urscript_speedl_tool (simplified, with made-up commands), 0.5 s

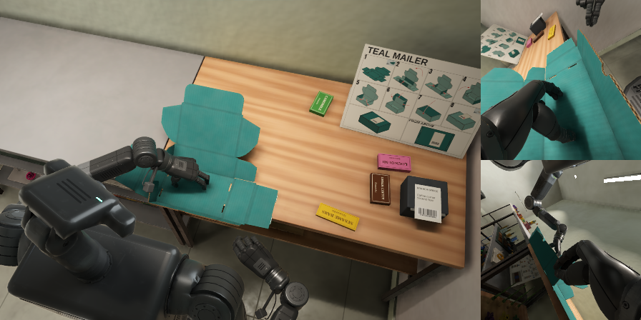R -43 1147 345, -39 53 75, -61 -76 22, 0, tips 15 44 124, 23 53 125, 6 51 126, -10 41 61, -21 40 54. L -209 1173 552, 1 100 1, -100 1 4, 79, tips 15 2 124, 23 -93 126, 6 -91 125, -10 -40 65, -22 -40 59. Base. Camera 1969, -3 88 48, 100 4 0

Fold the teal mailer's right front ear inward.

right: speedl(in_tool([0.015, 0.016, 0.029, 0.00, 0.00, 0.00]), a=5)
right: rq_move(255)
right: set_thumb([0.000, 0.000, 0.000])
right: set_index([0.000, 0.000, 0.000])
right: set_middle([0.000, 0.000, 0.000])
right: set_ring([0.000, 0.000, 0.000])
right: set_little([0.000, 0.000, 0.000])
left: speedl(in_tool([0.000, 0.000, 0.000, 0.00, 0.00, 0.00]), a=5)
left: rq_move(85)
left: set_thumb([0.000, 0.004, 0.000])
left: set_index([0.000, 0.000, 0.001])
left: set_middle([0.000, 0.000, 0.000])
left: set_ring([0.000, -0.001, -0.007])
left: set_little([0.001, -0.001, -0.006])
set_base([0.000, 0.000, 0.000])
